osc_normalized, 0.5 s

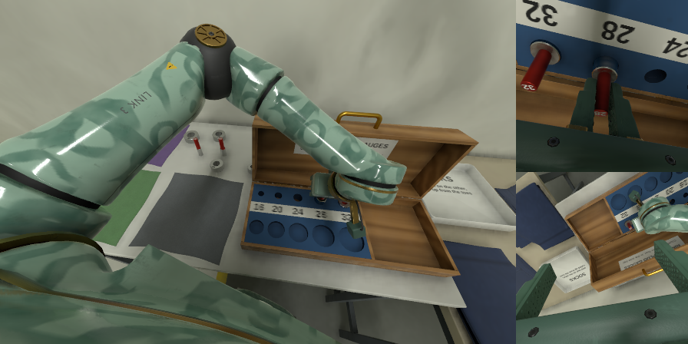R 296 -199 500, 12 1 -99, 0 100 1, 110. L 442 -40 79, 41 12 -90, -27 96 1, 15. Base. Head 23 52. Camera 147 29 478, 57 24 -78, 39 -92 0

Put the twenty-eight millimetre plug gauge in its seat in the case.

[0.000, 0.000, 0.000, 0.000, 0.000, 0.000, -1.00, 0.000, 0.003, -0.082, 0.000, 0.000, 0.000, 1.00, 0.000, 0.000, 0.000, 0.000, 0.000]
